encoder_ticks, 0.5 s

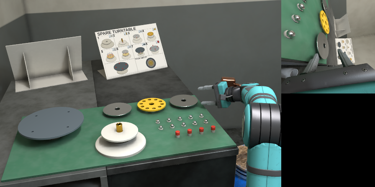R joints 36 17 93 82 67 -16, 847 -316 74, 80 55 -25, 21 14 97, 62. Camera -316 416 701, 86 -31 -41, -37 -93 -5
2455,2238,3105,2984,2807,1871,62

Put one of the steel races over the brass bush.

2431,2256,3105,2999,2783,1856,62
